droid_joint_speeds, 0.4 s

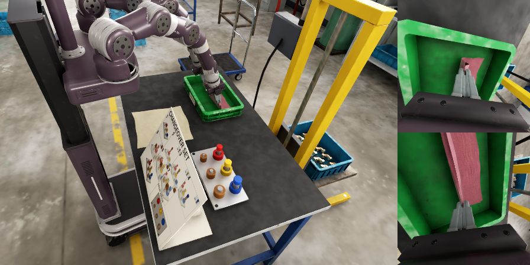R joints -19 81 24 44 -30 16 144, 578 -43 864, 32 -4 -95, 94 -11 32, 3. L joints -2 94 -7 68 12 7 -107, 600 166 864, 31 -4 -95, 94 -11 31, 3. Torso joints 918. Base. Camera -39 -921 1660, 36 62 -70, 89 -45 5

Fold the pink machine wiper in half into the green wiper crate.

[-0.09, -0.02, 0.45, -0.27, -0.42, -0.11, 0.51, 1.00, 0.02, -0.37, 1.09, -0.54, 0.94, -0.17, -0.95, 1.00, 0.000, 0.000, 0.000, 0.000]
